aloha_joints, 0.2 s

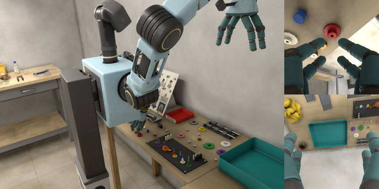R joints 10 143 10 78 -37 115 91, 328 -411 590, 0 0 -100, 0 100 0, 112, tips 19 -66 131, 19 66 131, -19 66 131, -19 -66 131. L joints 85 43 -128 132 -108 77 -46, 222 199 44, -22 26 -94, -76 -65 0, 21, tips 18 18 131, 19 -18 131, -19 -18 131, -19 19 131. Torso joints 799. Base. Camera -250 -930 727, 39 85 -36, 89 -45 -8
[1.486, 0.754, -2.236, 2.307, -1.889, 1.350, -0.810, 0.18, 0.018, 0.018, 0.131, 0.019, -0.018, 0.131, -0.019, -0.018, 0.131, -0.019, 0.019, 0.131, 0.170, 2.503, 0.171, 1.359, -0.653, 2.011, 1.580, 1.00, 0.019, -0.066, 0.131, 0.019, 0.066, 0.131, -0.019, 0.066, 0.131, -0.019, -0.066, 0.131, 0.799, 0.000, 0.000, 0.000]

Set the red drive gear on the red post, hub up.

[1.423, 0.746, -2.228, 2.264, -1.935, 1.341, -0.816, 0.18, 0.018, 0.018, 0.131, 0.019, -0.018, 0.131, -0.019, -0.018, 0.131, -0.019, 0.018, 0.131, 0.169, 2.503, 0.171, 1.358, -0.653, 2.012, 1.580, 1.00, 0.019, -0.066, 0.131, 0.019, 0.066, 0.131, -0.019, 0.066, 0.131, -0.019, -0.066, 0.131, 0.799, 0.000, 0.000, 0.000]
